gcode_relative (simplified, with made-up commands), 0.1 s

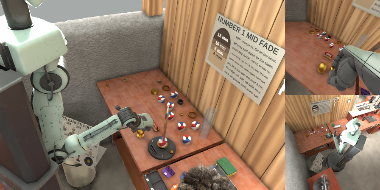R 436 -159 873, 10 19 -98, 90 -43 1, 5, tips 22 38 128, 24 70 131, 8 53 78, -13 51 70. Base. Camera -323 -575 1836, 68 37 -64, 51 -86 5

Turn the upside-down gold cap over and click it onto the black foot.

G91 G1 X-14.9 Y-24.5 Z4.1 A-0.1 B0.4 C-4.6 S0.0
M100 (thumb) 0.6 -1.0 0.5
